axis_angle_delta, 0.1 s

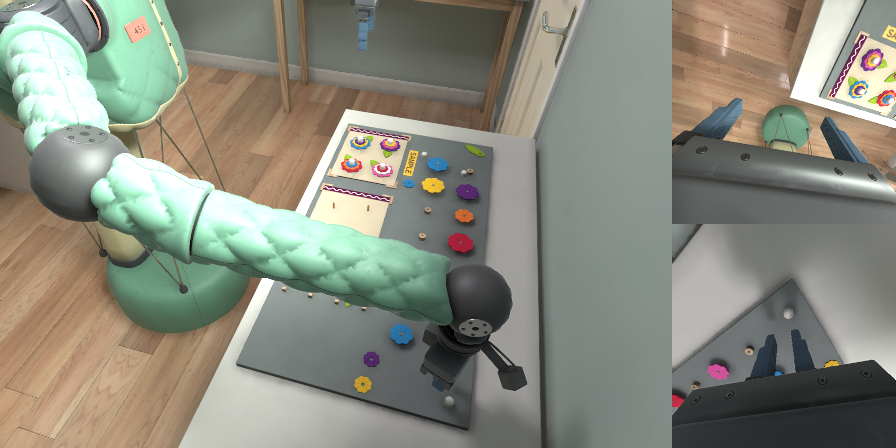R 937 -650 59, 0 1 -100, -44 -90 -1, 22. L 668 176 208, 0 0 -100, 0 -100 0, 110. Camera 839 -1006 739, -14 68 -72, 98 21 0

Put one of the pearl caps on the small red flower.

right position: 1.4 -1.9 -0.7; rotation: -0.85 -0.53 -0.05 0.4
left position: 0.0 0.0 0.0; rotation: -0.97 0.23 -0.13 0.1
